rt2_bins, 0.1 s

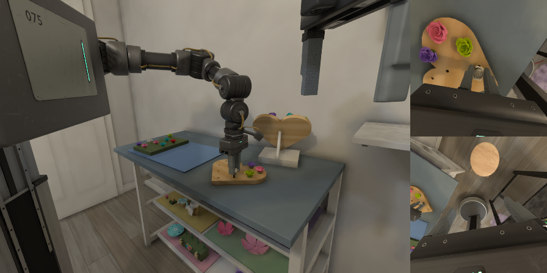R 574 -234 336, 0 0 -100, 0 -100 0, 110. L 529 175 50, 0 0 -100, -70 -71 0, 23. Camera 411 -453 345, 3 97 -26, 100 -4 -5

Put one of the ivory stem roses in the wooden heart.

0 128 128 128 128 128 128 0 128 128 125 128 128 128 204
